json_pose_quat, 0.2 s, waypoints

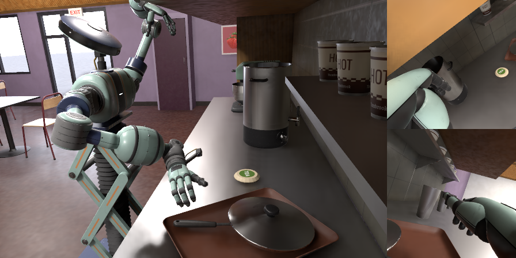R 564 -533 990, 41 -49 -77, 9 -81 57, 0, tips 65 96 80, 23 81 105, 4 84 111, -13 78 106. L 302 100 1458, 0 0 -100, -100 0 0, 96, tips 15 12 123, 21 -106 124, 4 -106 125, -13 -107 122. Camera 718 -1185 1431, -20 93 -31, 98 20 -5
{"right": {"position": [0.564, -0.533, 0.990], "rotation": [0.286, 0.934, 0.107, 0.184], "gripper": 0.000, "thumb": [0.065, 0.096, 0.080], "index": [0.023, 0.081, 0.105], "middle": [0.004, 0.084, 0.111], "ring": [-0.013, 0.078, 0.106]}, "left": {"position": [0.302, 0.100, 1.458], "rotation": [0.000, -0.708, 0.706, 0.001], "gripper": 0.096, "thumb": [0.015, 0.012, 0.123], "index": [0.021, -0.106, 0.124], "middle": [0.004, -0.106, 0.125], "ring": [-0.013, -0.107, 0.122]}}

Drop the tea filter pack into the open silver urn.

{"right": {"position": [0.575, -0.508, 1.026], "rotation": [0.242, 0.917, 0.243, 0.204], "index": [0.023, 0.080, 0.105], "ring": [-0.014, 0.079, 0.105]}, "left": {"rotation": [0.001, -0.708, 0.706, 0.001]}}
